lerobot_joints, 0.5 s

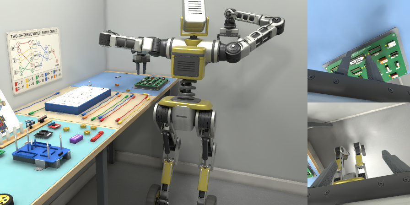R joints 133 49 -97 119 -53 99 -108, 309 -171 266, 0 -1 -100, 0 -100 1, 110. L joints 64 107 -67 137 -88 83 -101, 249 384 74, 2 2 -100, 74 -67 0, 35. Torso joints 326. Base. Camera -1747 -332 536, 91 28 -30, 30 -95 2
{"right_j1.pos": 133.1, "right_j2.pos": 48.8, "right_j3.pos": -96.9, "right_j4.pos": 119.4, "right_j5.pos": -52.8, "right_j6.pos": 98.9, "right_j7.pos": -108.3, "right_grip.pos": 100, "left_j1.pos": 64.2, "left_j2.pos": 107.3, "left_j3.pos": -67.3, "left_j4.pos": 137.1, "left_j5.pos": -87.8, "left_j6.pos": 82.6, "left_j7.pos": -100.9, "left_grip.pos": 32, "t1.pos": 326.3, "forward.pos": 0.0, "left.pos": 0.0, "turn_left.pos": 0.0}

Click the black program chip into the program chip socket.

{"right_j1.pos": 133.2, "right_j2.pos": 48.7, "right_j3.pos": -96.9, "right_j4.pos": 119.4, "right_j5.pos": -52.8, "right_j6.pos": 98.9, "right_j7.pos": -108.3, "right_grip.pos": 100, "left_j1.pos": 64.1, "left_j2.pos": 128.4, "left_j3.pos": -77.0, "left_j4.pos": 125.3, "left_j5.pos": -84.4, "left_j6.pos": 74.8, "left_j7.pos": -84.8, "left_grip.pos": 32, "t1.pos": 325.8, "forward.pos": -0.2, "left.pos": 0.0, "turn_left.pos": 0.0}
